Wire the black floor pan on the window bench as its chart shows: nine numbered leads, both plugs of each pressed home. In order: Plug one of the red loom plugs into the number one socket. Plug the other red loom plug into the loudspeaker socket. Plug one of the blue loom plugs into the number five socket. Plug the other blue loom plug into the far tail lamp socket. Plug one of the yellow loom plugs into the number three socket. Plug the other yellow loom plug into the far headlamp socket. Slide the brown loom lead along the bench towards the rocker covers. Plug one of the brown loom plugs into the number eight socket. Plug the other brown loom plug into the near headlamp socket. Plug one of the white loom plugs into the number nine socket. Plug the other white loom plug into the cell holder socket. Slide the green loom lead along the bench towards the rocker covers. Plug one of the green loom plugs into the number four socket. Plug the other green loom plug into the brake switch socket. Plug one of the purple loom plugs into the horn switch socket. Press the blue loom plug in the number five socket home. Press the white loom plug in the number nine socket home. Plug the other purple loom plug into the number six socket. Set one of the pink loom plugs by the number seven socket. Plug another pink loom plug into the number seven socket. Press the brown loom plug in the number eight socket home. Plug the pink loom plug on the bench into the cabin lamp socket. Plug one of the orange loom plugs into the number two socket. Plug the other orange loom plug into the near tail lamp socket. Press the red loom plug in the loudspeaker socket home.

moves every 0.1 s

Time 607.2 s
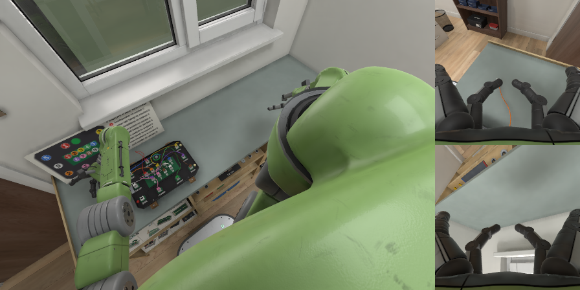C560 R579645387493587549401500486126t518402631i518604628m482521646r482478647e544615294 L384670287460555427413502549126t518599631i518396628m482484647r482516647e435612264

L515535489496492504500
L510531492498495502500
L505520495
L502513497501499500500
Re500499501 Le500510498
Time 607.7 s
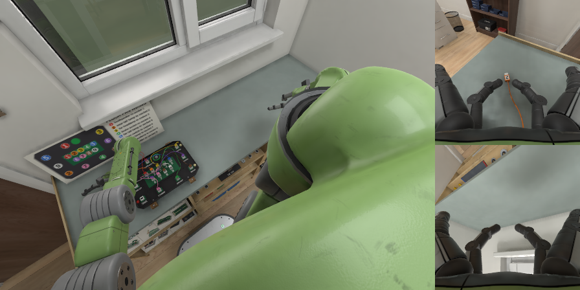C560 R579644387493587549401500486126t518402631i518604628m482521646r482478647e545615294 L389683284464549421409500541126t518599631i518396628m482484647r482516647e434614270

hold
hold
hold
hold
hold
hold
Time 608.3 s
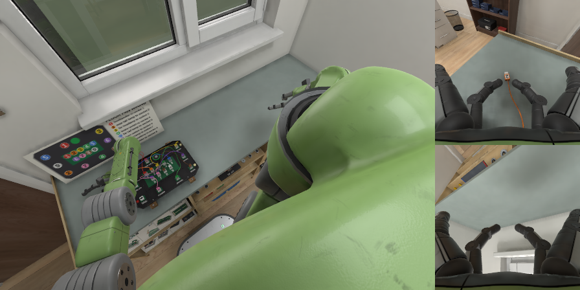C560 R579644387493587549401500486126t518402631i518604628m482521646r482478647e545614294 L388682284464550421409500541126t518599631i518396628m482484647r482516647e434615269

Re499495499 L499502496e498496501
L497505492e498499498
L495509488501500499500e498505492
L494512486
L495511489
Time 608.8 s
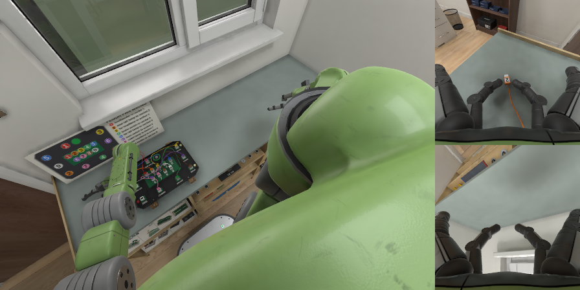C560 R579645387493587549401500486126t518402631i518604628m482521646r482478647e544614294 L386688280465551421409500541126t518599631i518396628m482484647r482516647e433617267

L497510492501500500500
L498507496
L499504497
hold
L500501498
Lm500501500
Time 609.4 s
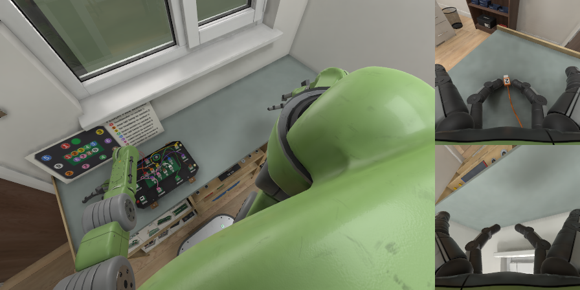C560 R579645387493587549401500486126t518402631i518604628m482521646r482478647e544614294 L385690279465551422409500541126t518599631i518396628m482484647r482516646e432619266

hold
Lm500509500r500490499
Lm500515495r500485495
Lr500487495
Lr500491496
Lm499512495
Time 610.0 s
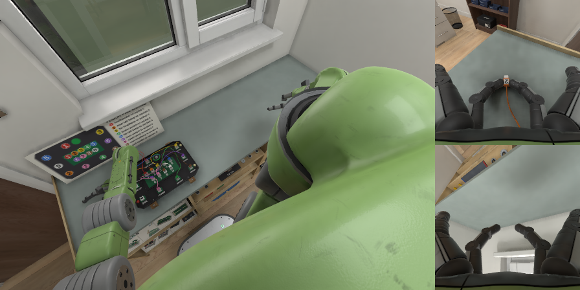C560 R579645387493587549401500486126t518402631i518604628m482521646r482478647e544614294 L386690279465551422409500541126t518599631i518396628m482486647r482510645e432619266

Lm499511495
Lm499511496
Lm499511496
Lm499511496
Lm499510496
Lm499510496
Lm499510496
Lm498510496r501492497
Lm498510496r501492497
L500498498m498509496r501492497
L500493499m498509497r501492497
